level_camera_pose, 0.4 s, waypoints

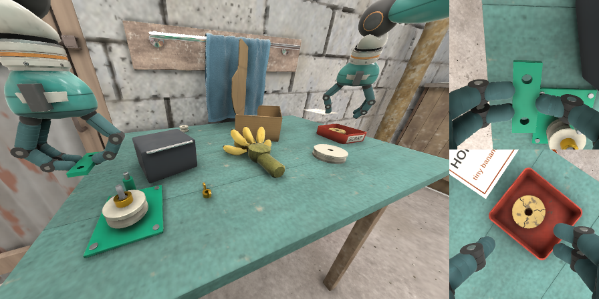R 392 100 504, 17 94 29, 85 1 -52, 59, tips 0 -39 145, 12 38 147, -12 38 147. L -240 138 223, 0 100 1, 94 0 35, 18, tips 0 19 129, 12 -16 130, -12 -16 130. Base. Head -15 26. Camera 204, 0 43 90, 100 0 0
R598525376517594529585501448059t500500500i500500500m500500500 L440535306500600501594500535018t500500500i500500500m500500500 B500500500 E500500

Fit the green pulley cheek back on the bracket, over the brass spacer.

R598525376517594529585501448060i500501500m500501500 L457531298500600501593500536003t500482488i500516492m500514492 E499500
